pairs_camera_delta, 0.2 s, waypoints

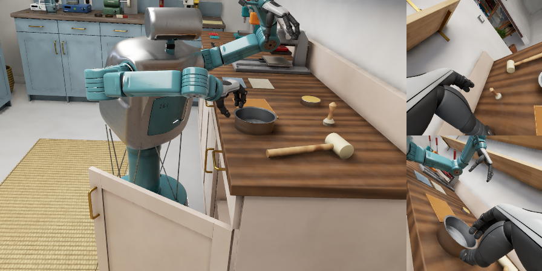R 91 -84 1057, 27 64 72, 67 -66 34, 34, tips 15 22 125, 21 71 125, 4 71 125. L 285 -361 1270, 13 95 27, -72 -9 68, 96, tips 15 12 123, 21 -106 124, 4 -106 125. Camera 965, 6 -90 -44

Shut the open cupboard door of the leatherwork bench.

R: position x=-37 y=+35 z=-11 rotation rx=+1.7 ry=-0.2 rz=+0.6 thumb thumb_x=+0 thumb_y=+0 thumb_z=+0 index index_x=+0 index_y=+1 index_z=+1 middle middle_x=+0 middle_y=+0 middle_z=+0 | L: position x=+0 y=+0 z=+0
